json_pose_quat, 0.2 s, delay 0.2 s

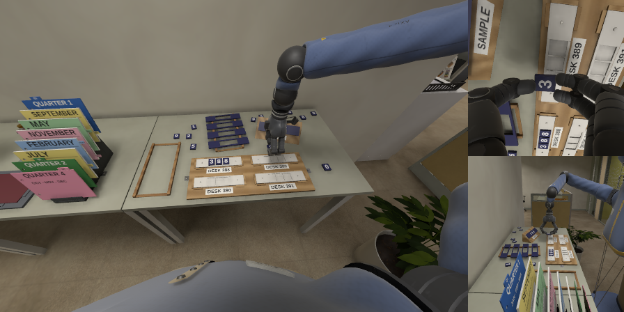R 630 -167 79, 1 0 -100, -99 -12 -1, 29, tips 0 -28 159, 15 24 160, -15 23 161. Base. Head 1 50. Camera 133 -4 607, 64 1 -76, 1 -100 0
{"arm": {"position": [0.630, -0.167, 0.079], "rotation": [0.003, -0.750, 0.662, -0.002], "gripper": 0.029, "thumb": [0.000, -0.028, 0.159], "index": [0.015, 0.024, 0.160], "middle": [-0.015, 0.023, 0.161]}, "base": [0.000, 0.000, 0.000], "head": [0.011, 0.866]}

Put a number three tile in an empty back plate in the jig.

{"arm": {"position": [0.609, -0.159, 0.040], "rotation": [-0.002, -0.736, 0.677, 0.004], "gripper": 0.014, "thumb": [0.000, -0.022, 0.157], "index": [0.015, 0.019, 0.159], "middle": [-0.015, 0.019, 0.159]}}
